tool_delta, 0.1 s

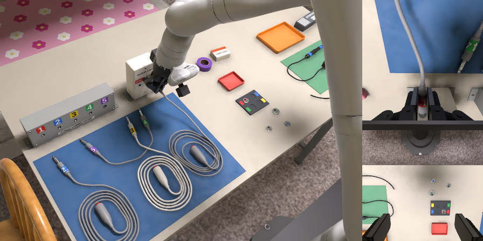R 460 517 617, 0 100 0, -79 0 -61, 85. L 10 701 646, -15 97 20, -79 0 -61, 11. Camera 776, 9 80 60, 99 -11 0

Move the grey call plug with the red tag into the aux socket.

R500500500 L486500503500499500489
